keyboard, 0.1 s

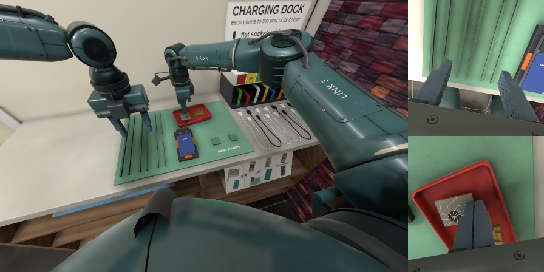R -84 352 472, 0 100 1, -27 -1 96, 0. L -193 276 277, 1 100 0, 96 -1 26, 59. Base. Head -15 47. Camera 395, 0 74 68, 100 0 0

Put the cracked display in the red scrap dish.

R> f4
